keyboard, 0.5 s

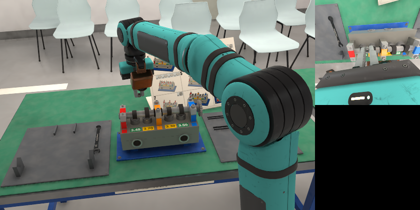R -92 512 907, 1 100 0, 96 -1 27, 12. Camera 1500, -3 53 85, 100 5 0

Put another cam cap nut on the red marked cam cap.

> a44 f16 s12 q5 x12
